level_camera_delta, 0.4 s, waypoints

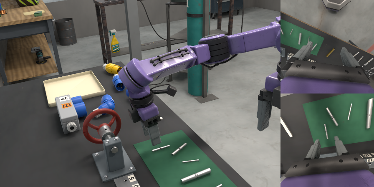R -6 508 726, 15 99 6, 37 0 -93, 48. L 270 362 491, 0 100 0, 58 0 -81, 94. Camera 573, -4 45 89, 100 8 0

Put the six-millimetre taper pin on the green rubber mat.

R521444509500500500500 L500500500
